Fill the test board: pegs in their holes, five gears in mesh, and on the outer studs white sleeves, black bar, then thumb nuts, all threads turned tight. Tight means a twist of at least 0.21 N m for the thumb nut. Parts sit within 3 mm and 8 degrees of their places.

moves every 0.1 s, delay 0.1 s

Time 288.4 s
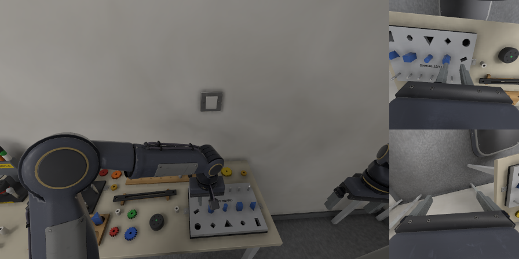C537 R623629315500600500400500510110e577539260 L503642326501600500400501494028e442548292

L437500494e460490473
L438500494e464492471
L436499494
L436499494
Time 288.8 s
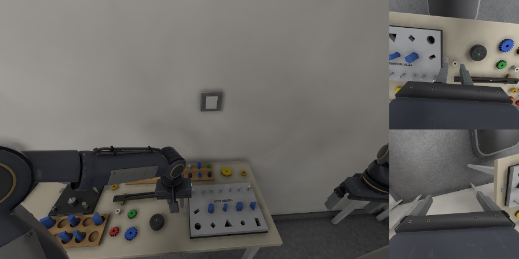C537 R623629315500600500400500510110e577539260 L476642324501600500400501494028e426544279

L436499494
L437500495
L438500495
L437500494
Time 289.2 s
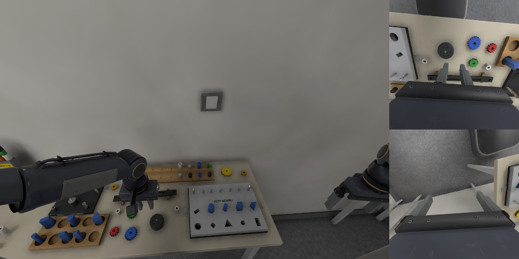C537 R623629315500600500400500510110e577539260 L453642322501600500400501494028e419542267

L437499494
L437499495
L437499495
L436499495
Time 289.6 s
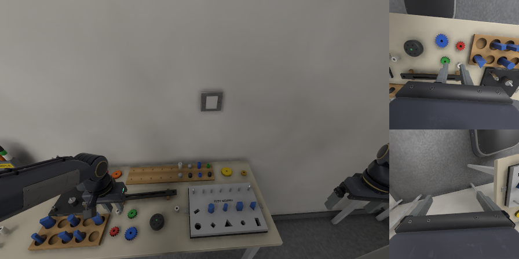C537 R623629315500600500400500510110e577539260 L426642320501600500400501494028e415541256

L438500495500500501500
L439500495
L445502495
L450505495500500501503
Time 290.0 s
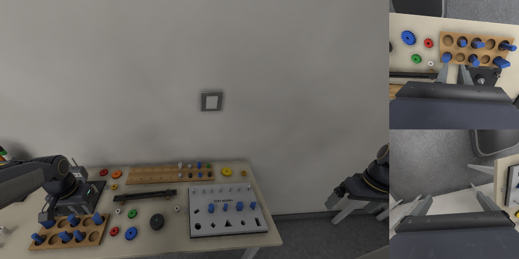C537 R623629315500600500400500510110e577539260 L397642318501600500400501493028e413542254

L466508497
L480509498
L492506499
L498502499
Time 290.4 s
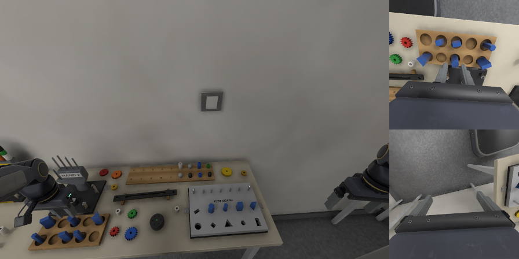C537 R624629315500600500400500510110e577539260 L387646317500600500400500494031e411543257

hold
hold
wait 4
L501499500
hold
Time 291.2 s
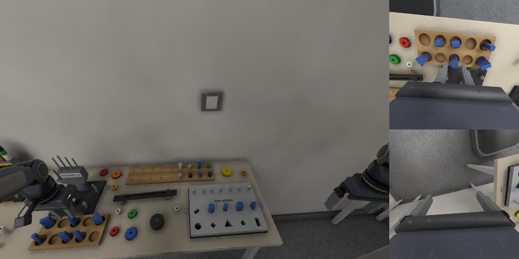C537 R624629315500600500400500510110e577539260 L387646317500600500400500493031e411543257

hold
L500500499
hold
L500501499
L500505499
L499510499
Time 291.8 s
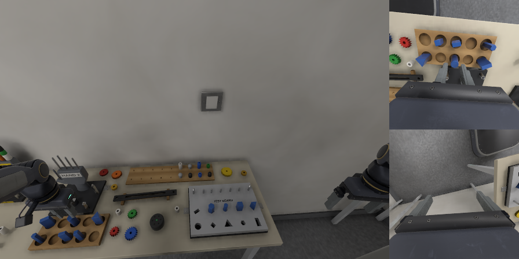C537 R624629315500600500400500510110e577539260 L387646317500600500400500493031e411543257

L499514499
L500515499
L500514499
L500511499501500499469
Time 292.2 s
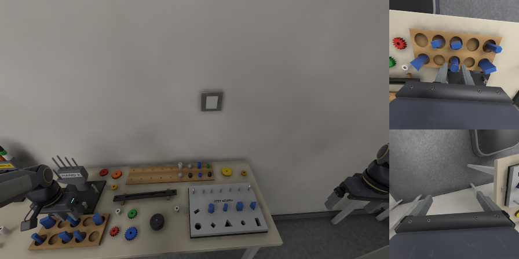C537 R624629315500600500400500510110e577539260 L387652317500600500400500494031e409545259

L500506499
L500502499500500500500
hold
L500499499
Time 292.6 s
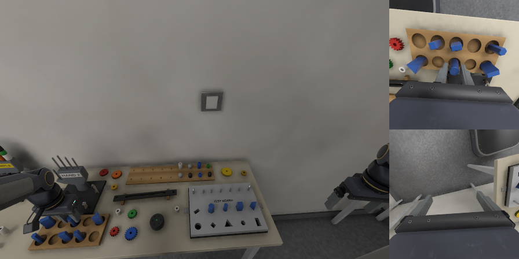C537 R624629315500600500400500510110e577539260 L387655317500600500400500494022e408545261

hold
L500497499
L500488499
L501476500
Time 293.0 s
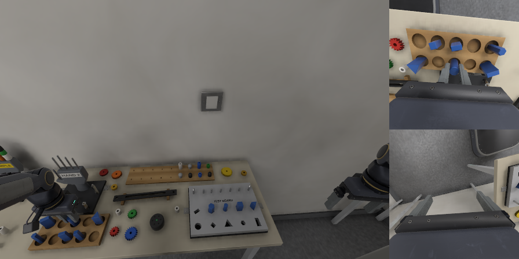C537 R624629315500600500400500510110e577539260 L387654317500600500400500494021e408545261

L502465499
L506460499
L522465498
L540475498
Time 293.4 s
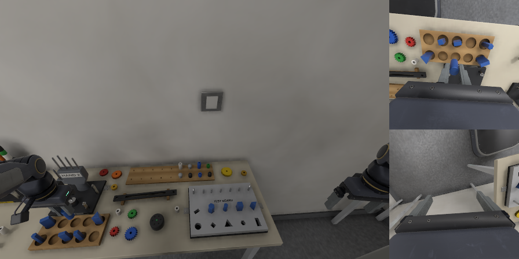C537 R624629315500600500400500510110e577539260 L389640317500600501400500493021e412542254

L553486497
L559494497
L561498497
L562499497
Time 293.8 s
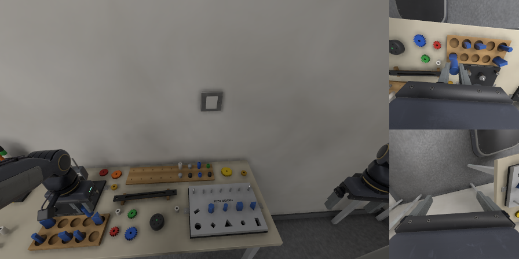C537 R623629315500600500400500510110e577539260 L415634316499600500400500494021e417540246

L562500497
L561500497
L563500497
L562500497
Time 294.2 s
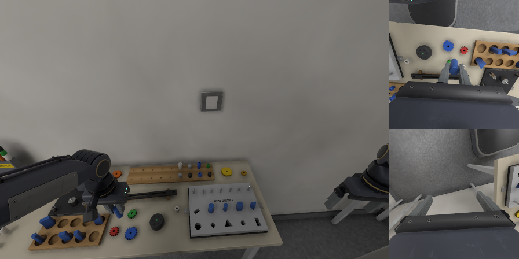C537 R623629315500600500400500510110e577539260 L442634315499600500400499493021e418540250

L563500497
L561500497500499499500
L563500498e509504539
L563500498e514505542
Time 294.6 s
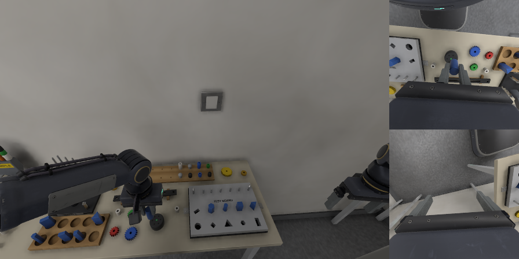C537 R623629315500600500400500510110e577539260 L465634314499600500400499493021e419540259

L561500497e521505541
L560501497
L554506498
L545512498
